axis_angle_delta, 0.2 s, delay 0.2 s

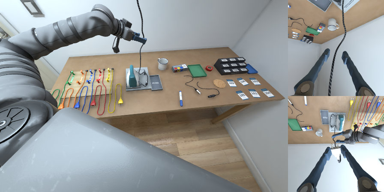R 522 200 1358, 33 29 -90, -66 75 0, 33. L 629 285 1134, 80 -27 -54, 40 90 14, 45. Camera 85 28 1415, 51 22 -83, 40 -92 0

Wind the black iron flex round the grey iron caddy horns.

right position: 0.0 0.0 0.0; rotation: 0.86 -0.43 0.25 0.1; gripper: 0.0
left position: 2.0 -0.6 -1.2; rotation: 0.52 -0.66 -0.54 0.5; gripper: 0.4
